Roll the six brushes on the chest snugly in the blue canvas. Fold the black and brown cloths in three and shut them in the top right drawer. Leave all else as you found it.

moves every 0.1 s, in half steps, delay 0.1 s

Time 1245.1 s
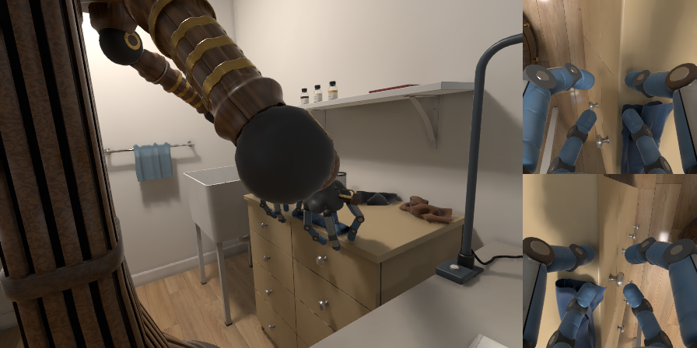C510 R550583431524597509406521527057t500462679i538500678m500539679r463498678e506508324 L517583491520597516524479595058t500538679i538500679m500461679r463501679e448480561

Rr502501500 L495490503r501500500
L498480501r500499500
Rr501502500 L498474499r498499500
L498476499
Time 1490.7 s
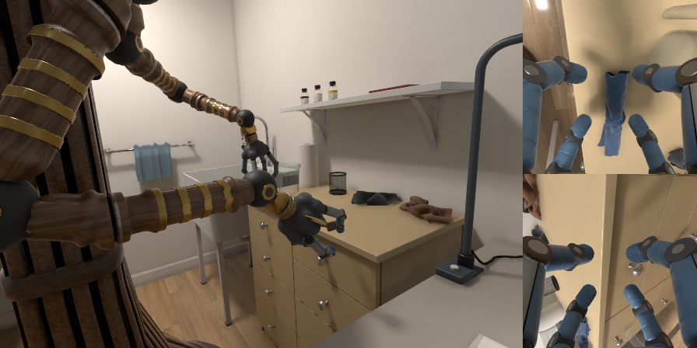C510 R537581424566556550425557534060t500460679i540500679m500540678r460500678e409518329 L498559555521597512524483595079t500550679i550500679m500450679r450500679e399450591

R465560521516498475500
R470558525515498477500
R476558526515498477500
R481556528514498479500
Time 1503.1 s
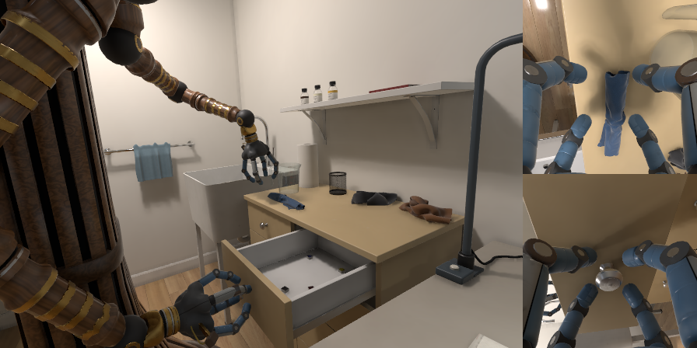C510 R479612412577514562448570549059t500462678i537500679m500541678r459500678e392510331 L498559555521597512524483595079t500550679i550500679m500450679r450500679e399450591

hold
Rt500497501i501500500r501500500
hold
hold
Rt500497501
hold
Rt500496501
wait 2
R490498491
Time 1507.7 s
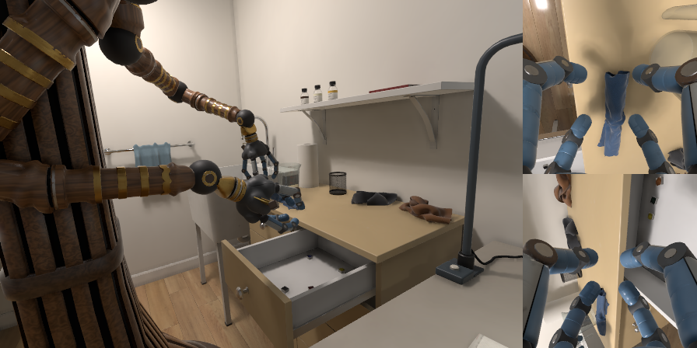C510 R524561436573555541431559542042t500468678i530500677m500529677r470500677e384511348 L498559555521597512524483595079t500550679i550500679m500450679r450500679e399450591

R574496547489500522500t500499501i503500501e611588547
R573496549489500522500e615580561
R570496552487500521500m500502501e622570567
R568496551488500519500e628560569
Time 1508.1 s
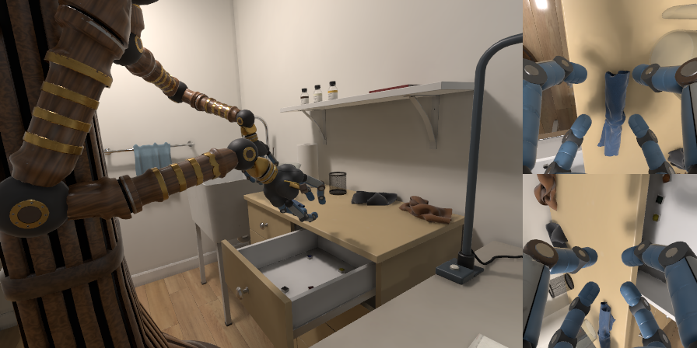C510 R539561446564567536424552538048t500466679i534500679m500534678r466500678e409529361 L498559555521597512524483595079t500550679i550500679m500450679r450500679e399450591

R568498551490498520500r500500501e631550566
R569496549490498520500
R568494551487500521500
R570496552487500521500
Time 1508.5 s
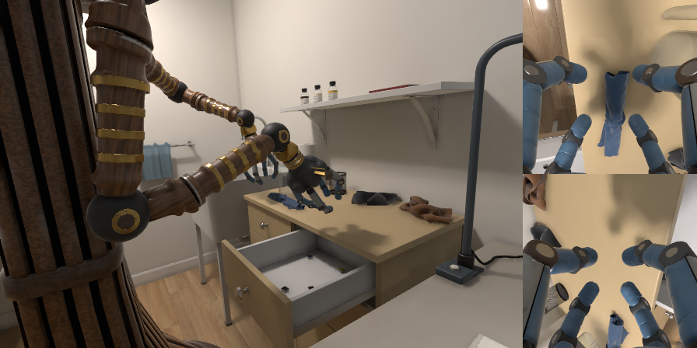C510 R553561458553579530417544534048t500466679i534500679m500534679r466500679e438537375 L498559555521597512524483595079t500550679i550500679m500450679r450500679e399450591

R570496552490500520500
R568498553491500518500
R564500550491500516500
R559500547494500515500
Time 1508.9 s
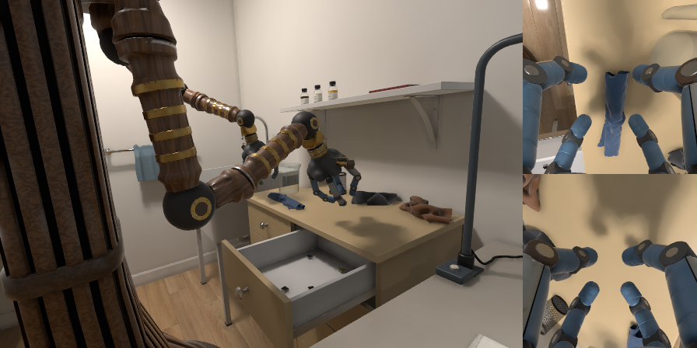C510 R570562471541588522411534531048t500466679i534500679m500534679r466500679e466537387 L499559555521597512524483595079t500550679i550500679m500450679r450500679e399450591

R554502543494498513500
R551504540495498511500
R546504534495500511500
R539504530495500509500
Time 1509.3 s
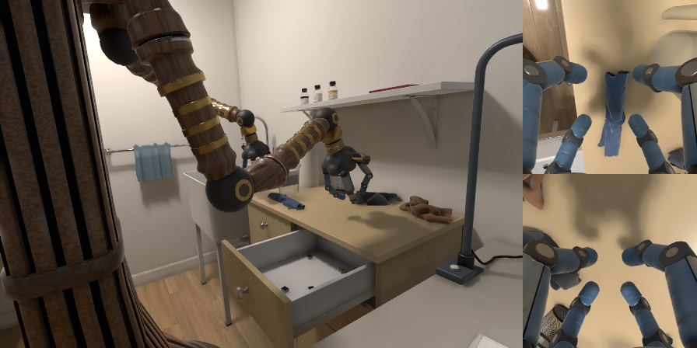C510 R579563479534592518408528529048t500466679i534500679m500534679r466500679e484531397 L498559555521597512524483595079t500550679i550500679m500450679r450500679e399450591

R533504529498500508500
R528504525498500508500
R525502520498500506500
R521502514499500504500
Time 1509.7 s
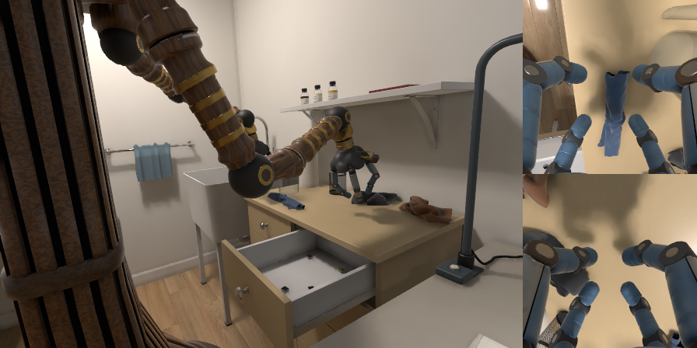C510 R586565485528595516407523528048t500466679i534500679m500534679r466500679e494526403 L498559555521597512524483595079t500550679i550500679m500450679r450500679e398450591

R514500508499500502500
R505498504
R498498499500500500500
hold
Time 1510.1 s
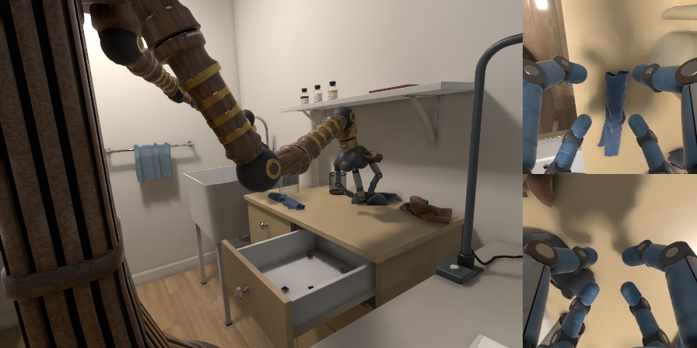C510 R588565487527595515407522528048t500466679i534500679m500534679r466500679e497525405 L498559555521597512524483595079t500550679i550500679m500450679r450500679e398450591

hold
hold
R506502502
R512504510
R516506517
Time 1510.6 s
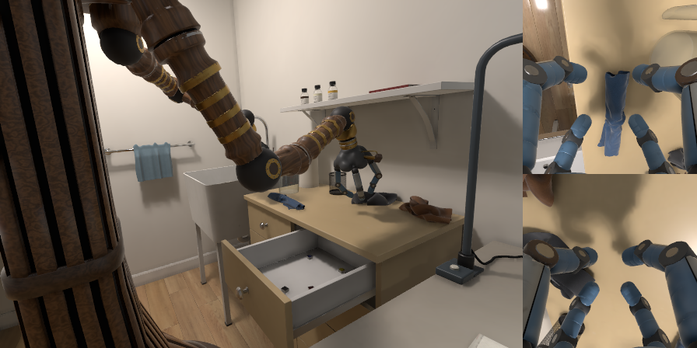C510 R589566487527595515407522528048t500466679i534500679m500534679r466500679e498524405 L498559555521597512524483595079t500550679i550500679m500450679r450500679e398450591

R520508523501500498500
R524510526503500497500
R524510526
R524510526
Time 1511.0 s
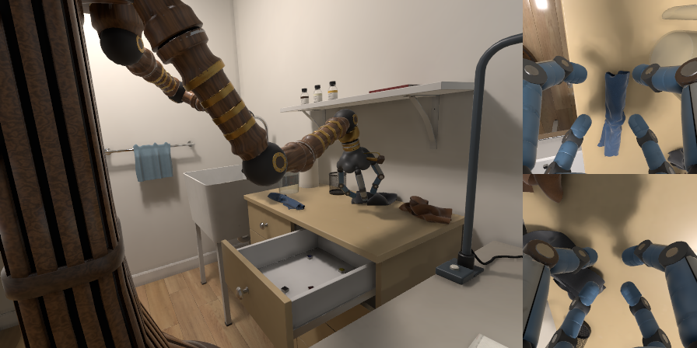C510 R594568494528595516407523528048t500466679i534500679m500534679r466500679e502521409 L498559555521597512524483595079t500550679i550500679m500450679r450500679e398450591

R524510526501500496500
R524510524
R520510523
R517506520502500499500
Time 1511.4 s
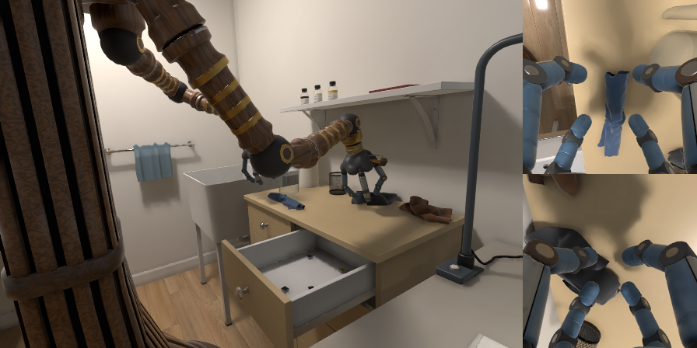C510 R599571499529594516407524528048t500466679i534500679m500534679r466500679e507516414 L498559555521597512524483595079t500550679i550500679m500450679r450500679e398450591

R511504512
R505500504
hold
hold
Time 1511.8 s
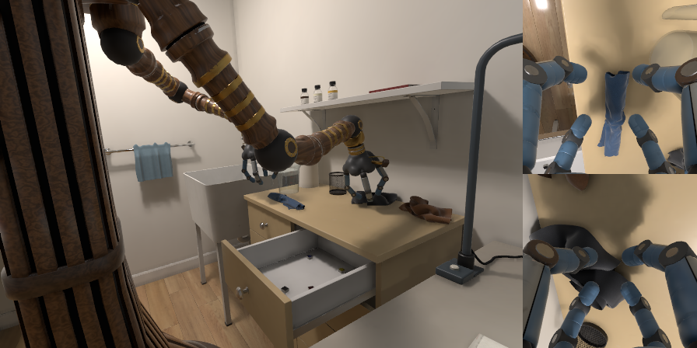C510 R601572502529594516407524529048t500466679i534500679m500534679r466500679e508515415 L498559555521597512524483595079t500550679i550500679m500450679r450500679e398450591

hold
hold
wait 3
R499496496
hold
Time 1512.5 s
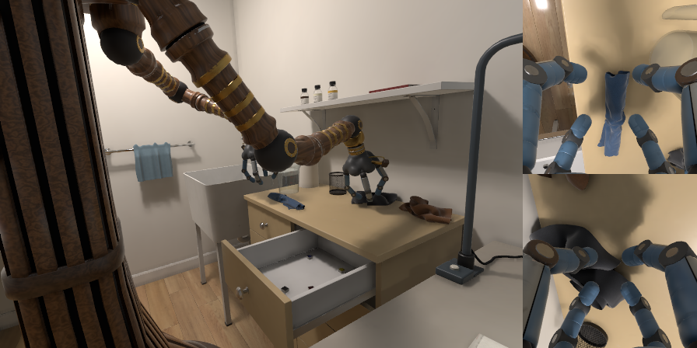C510 R601572502529594516407524529048t500466679i534500679m500534679r466500679e508515415 L498559555521597512524483595079t500550679i550500679m500450679r450500679e398450591

hold
hold
R501498502t500501500i499500500m500498500r502500500
R505498506498500499500t500504499i494500498m500494498r507500498
R508500509494502500500t500502500i498500500m500498500r503500500
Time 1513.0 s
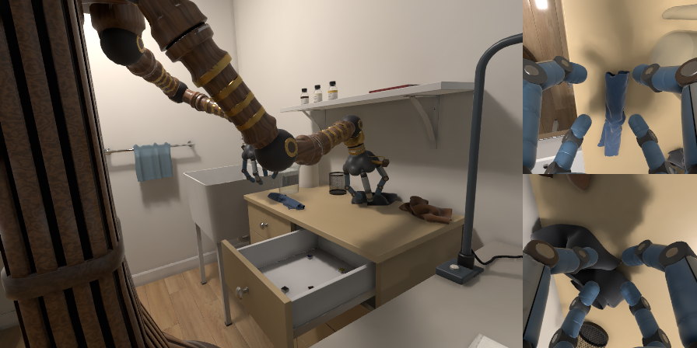C510 R602572503530594516407524528045t500467679i532500678m500532679r468500679e509514416 L498559555521597512524483595079t500550679i550500679m500450679r450500679e398450591

R509502511492502500500t500502499i497500499m500497499r504500499
R511504512492502500500t500505498i493500497m500492497r507500497
R510506509492502500500t500501500i499500500m500498500r502500500
R507506506491502502500t500503499i495500498m500495498r505500498
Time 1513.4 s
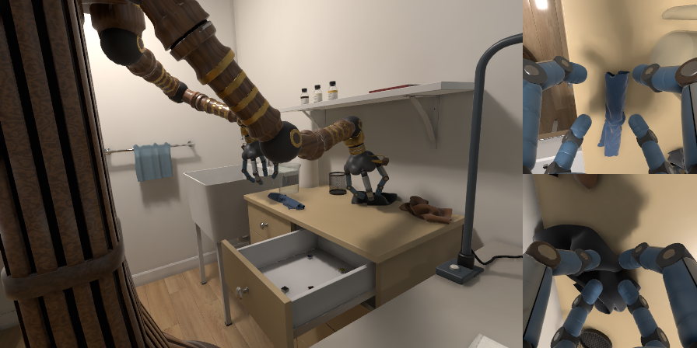C510 R604573505530595509408526528035t500472677i527500676m500526677r475500677e513509421 L498559555521597512524483595079t500550679i550500679m500450679r450500679e398450591

R503506503491502502500t500498501i504500502m500505502r495500502
R502508501493502502500t500498501
R502512499493502504500i504500502
R502516499493500504500r497500501
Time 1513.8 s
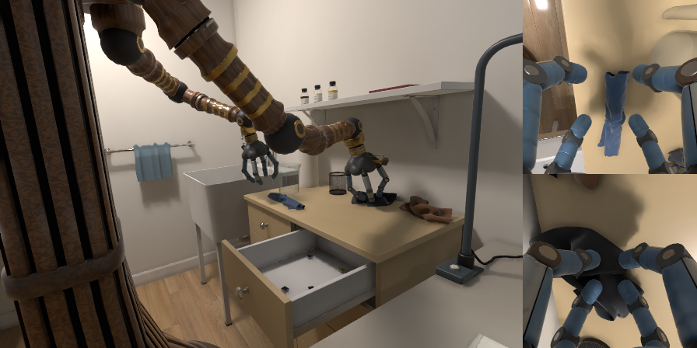C510 R605576506527596502408526528041t500470678i530500678m500530678r471500678e516504426 L498559555521597512524483595079t500550679i550500679m500450679r450500679e398450591

R502514499493500504500
R501512498
R501506498498500501500
hold
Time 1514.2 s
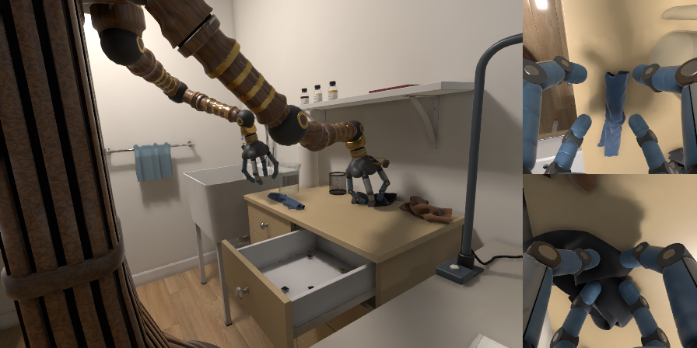C510 R606579506525597498407525527042t500469679i530500678m500531678r470500679e518499429 L498559555521597512524483595079t500550679i550500679m500450679r450500679e398450591

hold
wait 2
Rt500504500i496500500m500496500r505500500
hold
Rt500505500i496500500m500496500r505500500
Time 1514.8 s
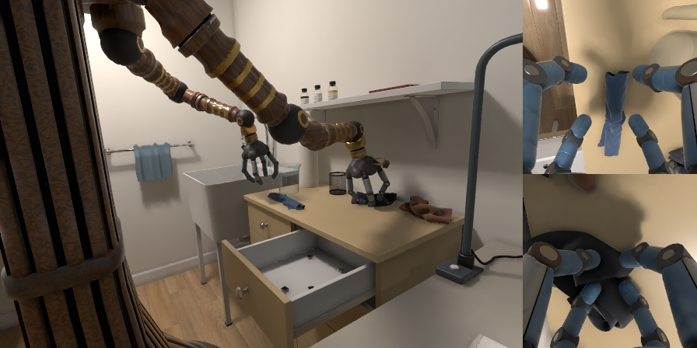C510 R606579506525597498407525527037t500472679i528500679m500528679r472500679e518499430 L498559555521597512524483595079t500550679i550500679m500450679r450500679e398450591

Rt500504500i496500500m500495500r505500500
Rt500504500i496500500r505500500
Rt500504500i495500500m500495500r505500500
Rt500504500i495500500m500495500r506500500
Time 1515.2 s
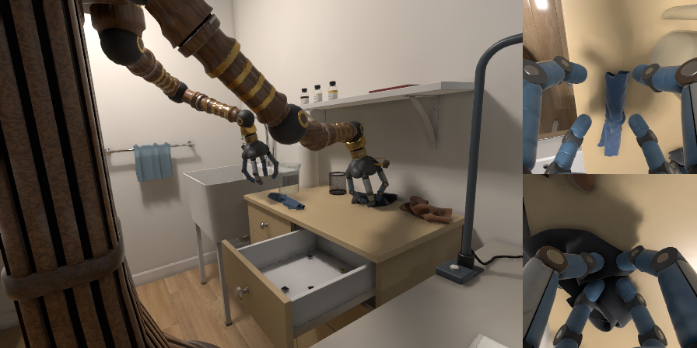C510 R606579506525597498407525527026t500478679i523500679m500523679r478500679e518499430 L498559555521597512524483595079t500550679i550500679m500450679r450500679e398450591

Rt500504500i495500500m500495500r506500500
Rt500505500i495500500m500495500r506500500
Rt500505500i495500500m500495500r506500499
Rt500505500i495500500m500495500r506500499
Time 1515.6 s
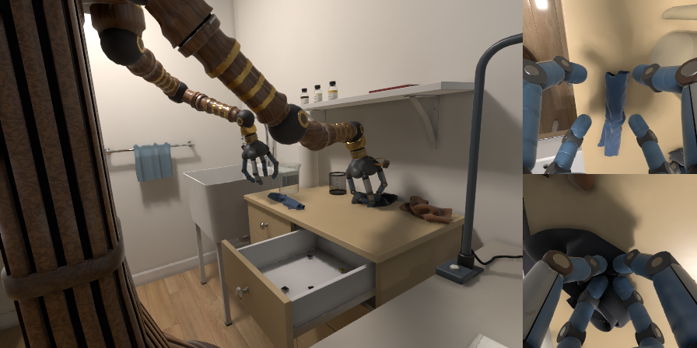C510 R606579506525597498407525527014t500484679i517500679m500517679r485500679e518499430 L498559555521597512524483595079t500550679i550500679m500450679r450500679e398450591

Rt500505500i495500500m500494500r506500500
Rt500505500i494500500m500494500r505500500
Rt500506499i494500499m500493499r507500499
Rt500507499i493500499m500492498r509500500
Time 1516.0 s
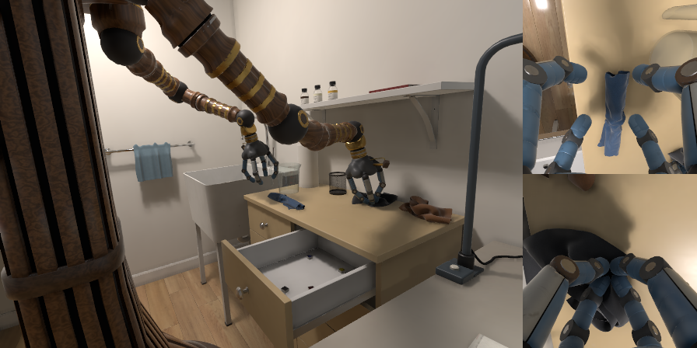C510 R606579506525597498407525527010t500486680i514499680m500515681r487500681e518499430 L498559555521597512524483595079t500550679i550500679m500450679r450500679e398450591

Rt500503499i492501499m500496498r510500500
Rt500502498i491501500r505500497
Rt500507496i492501495m500490495r512500494
Rt500511495i487501491m500484492r518500491
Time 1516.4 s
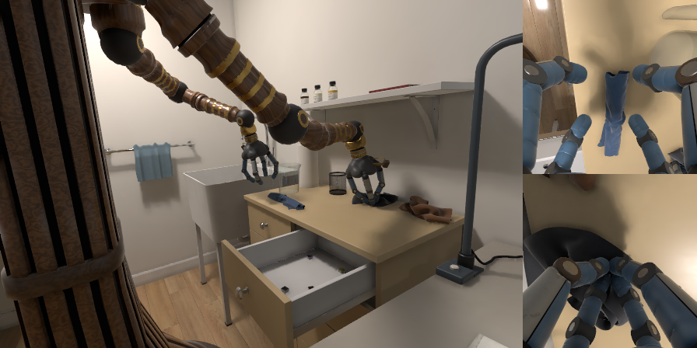C510 R606579506525597498407525527009t500487680i511498681m499515681r487500684e518499430 L498559555521597512524483595079t500550679i550500679m500450679r450500679e398450591

Rt500514493i483501487m501478488r524500487
Rt500515492i483502488m500477487r525500486
Ri483502489
hold
Rm500478488
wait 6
R496498493
R494496486502500499500
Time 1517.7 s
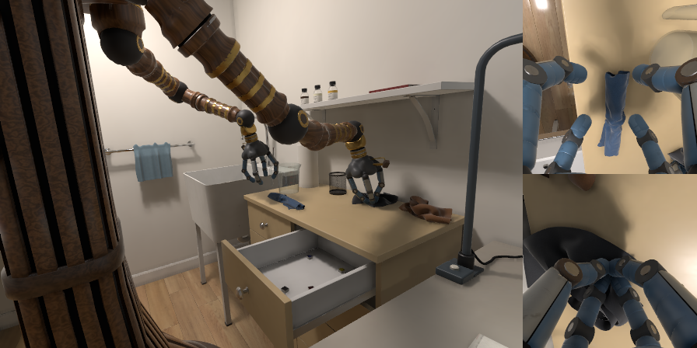C510 R605579506525597498407525527008t500488680i510498680m500515682r488500684e518500429 L498559555521597512524483595079t500550679i550500679m500450679r450500679e398450591

R493492481505500497500
R490488476507500496500
R491486474507498496500
R489486474507498496500
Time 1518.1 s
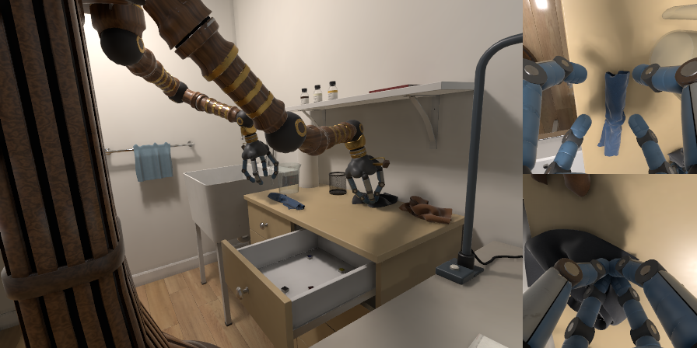C510 R604577502527596502408526528008t500488680i510498680m500515682r488500684e514508422 L498559555521597512524483595079t500550679i550500679m500450679r450500679e398450591

R491486474507498496500
R489488474507500496500
R489488474507500496500
R491488474507498496500
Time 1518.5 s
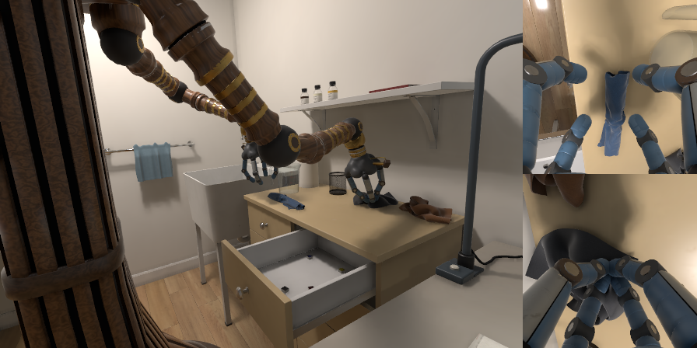C510 R602574497531595509408527529008t500488680i510498680m500515682r488500684e508515414 L498559555521597512524483595079t500550679i550500679m500450679r450500679e398450591

R493490481505498497500
R494492486504500499500
R496496491502500499500
hold
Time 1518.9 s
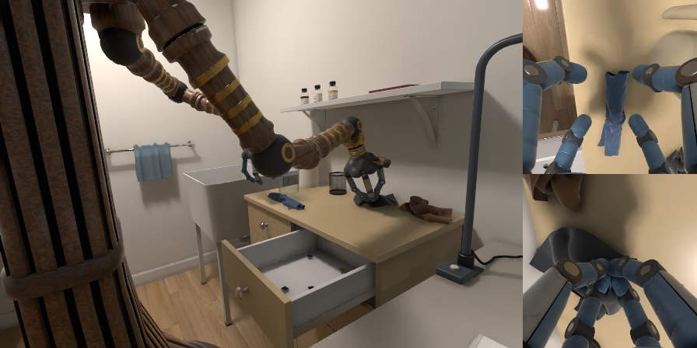C510 R601573494532594512408527529008t500488680i510498680m500515682r488500684e505518410 L498559555521597512524483595079t500550679i550500679m500450679r450500679e398450591

hold
hold
hold
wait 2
R494494492
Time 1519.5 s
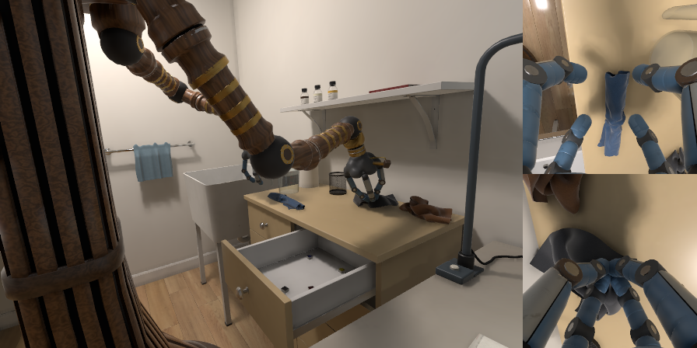C510 R601572494532594512408528529008t500488680i510498680m500515682r488500684e505518411 L498559555521597512524483595079t500550679i550500679m500450679r450500679e398450591

R489492488502498499500t500516491i481502488m500476486r527500485
R486492483i480502488m500475485r528500484
R483490480502498499500
R479486479505498497500
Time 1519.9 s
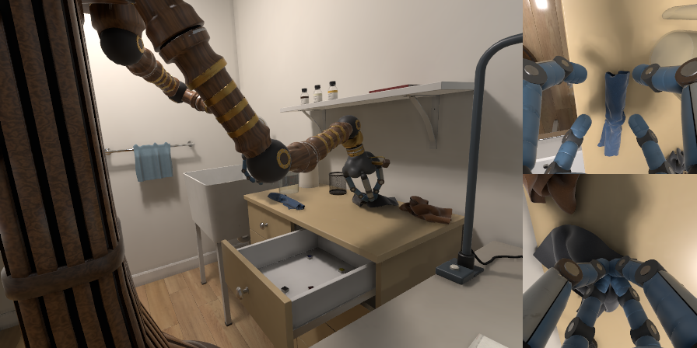C510 R598571491533593514408528528007t500488680i510498680m500515681r488500684e502521407 L498559555521597512524483595079t500550679i550500679m500450679r450500679e398450591

R476486476505496497500
R475482472503496497500
R474480469505496497500
R472478469506496495500
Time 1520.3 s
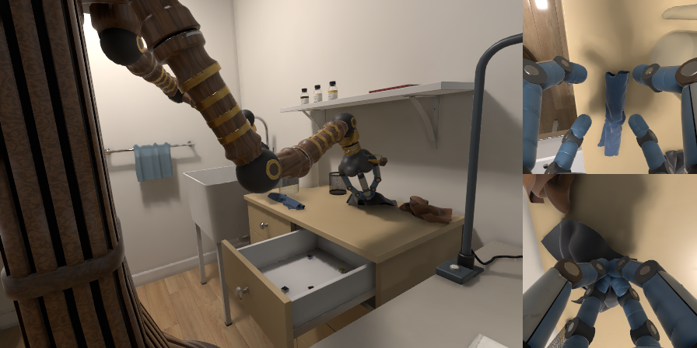C510 R592566485535591519408530526007t500488680i510498680m500515681r488500684e495526402 L498559555521597512524483595079t500550679i550500679m500450679r450500679e398450591

R470474466506494495500
R470472466506494495500
R473470465506494495500
R473468465506494495500
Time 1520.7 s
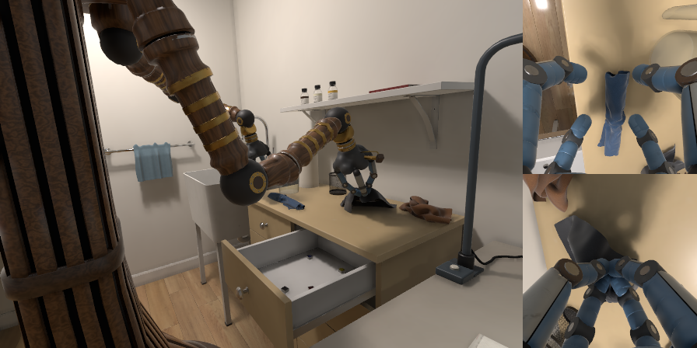C510 R586560478538589525408533523007t500488680i510498680m500514681r488500684e486531395 L498559555521597512524483595079t500550679i550500679m500450679r450500679e398450591

R474466467506494493500
R477464466506494493500
R477462466506492493500
R477460466506492493500
